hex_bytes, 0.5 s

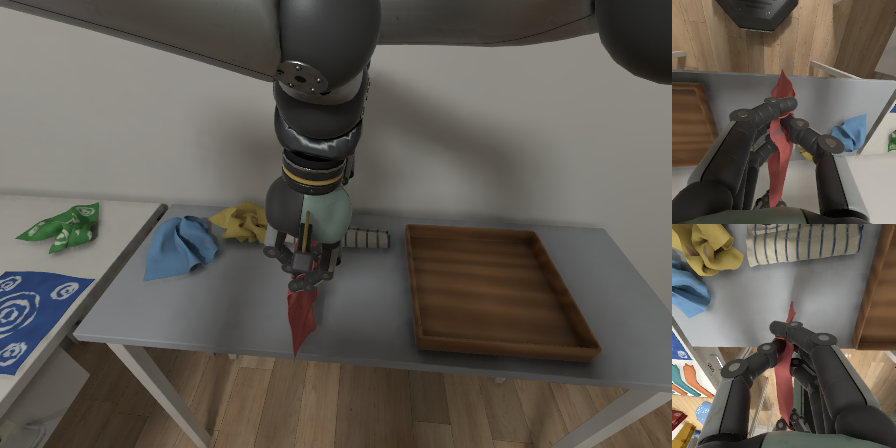R -21 318 466, -14 99 -3, 99 14 -10, 0, tips 0 -6 144, 23 -6 143, 0 9 148, -23 -6 144. L -44 321 281, -14 99 5, -99 -15 8, 0, tips 0 4 145, 23 5 143, 0 -11 150, -23 5 144. Base. Camera 551, 0 65 76, 100 0 0

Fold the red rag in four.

80480B7FC800800800FFF800800800800800800800800800800800800800800800800800800FFF800800800800800800800800800800800800800800800
